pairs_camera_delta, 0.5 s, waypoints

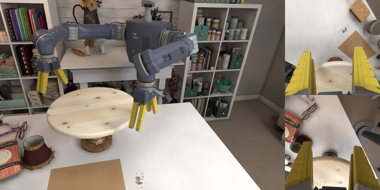R -457 -37 1019, -4 88 47, 49 -40 78, 108. L 6 102 799, -4 88 48, -49 40 -77, 110. Camera 710, 4 -88 -48

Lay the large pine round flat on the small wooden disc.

R: position x=-19 y=-40 z=-8 rotation rx=+0.2 ry=+0.1 rz=+0.0 grip=+2 | L: position x=+22 y=-28 z=-28 rotation rx=+0.0 ry=+0.1 rz=-0.2
